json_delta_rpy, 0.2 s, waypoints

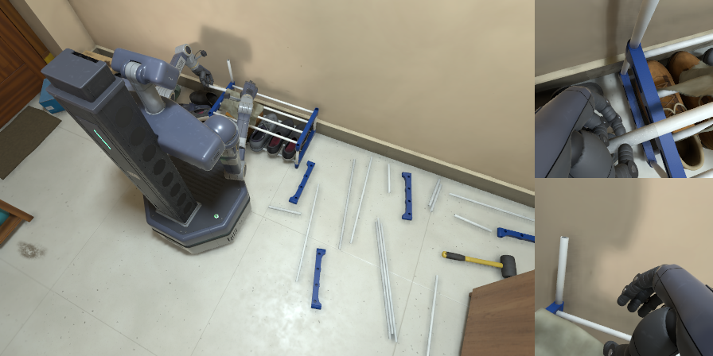R 581 27 344, 39 51 -77, 89 2 46, 44, tips 15 17 124, 21 76 125, 4 77 125, -12 77 121, -27 79 109. L 570 259 283, -51 -51 -70, -80 -1 59, 2, tips 18 -35 106, 19 -59 107, 6 -45 63, -10 -43 55, -22 -42 51. Base. Camera -406 -697 1586, 40 26 -88, 46 -89 -5

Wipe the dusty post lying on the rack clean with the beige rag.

{"right": {"thumb": {"thumb_x": 0.0, "thumb_y": 0.1, "thumb_z": 0.0}, "index": {"index_x": 0.3, "index_y": 0.3, "index_z": -0.8}, "ring": {"ring_x": 0.1, "ring_y": 0.1, "ring_z": -0.1}, "little": {"little_x": -0.3, "little_y": -0.6, "little_z": 0.0}}, "left": {"grip": 0.00, "thumb": {"thumb_x": 2.0, "thumb_y": -17.6, "thumb_z": -10.2}, "index": {"index_x": 3.5, "index_y": 17.6, "index_z": -12.7}, "middle": {"middle_x": 0.0, "middle_y": 0.0, "middle_z": -0.1}, "ring": {"ring_x": -0.2, "ring_y": -0.3, "ring_z": -0.2}, "little": {"little_x": 0.4, "little_y": 0.0, "little_z": 0.0}}, "base": {"forward": 0.1, "left": 0.0, "turn_left": 0.0}}
